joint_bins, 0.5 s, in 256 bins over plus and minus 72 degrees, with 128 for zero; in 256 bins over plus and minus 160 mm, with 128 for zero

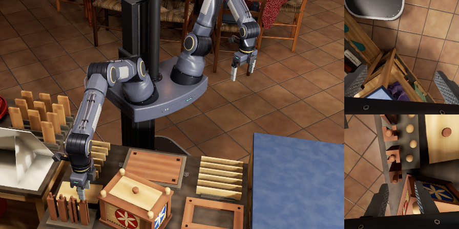R joints 46 47 -4 42 -11 77 -87, 439 -668 186, -1 1 -100, -65 76 1, 42. L joints -6 0 -1 120 -22 63 16, 332 239 282, 0 0 -100, 0 100 0, 110. Torso joints 477. Base. Camera 1396 -1118 1350, -59 52 -62, 63 77 4

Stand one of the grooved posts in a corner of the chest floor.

130 132 128 121 128 130 125 97 128 128 128 128 128 128 128 255 128 128 128 128
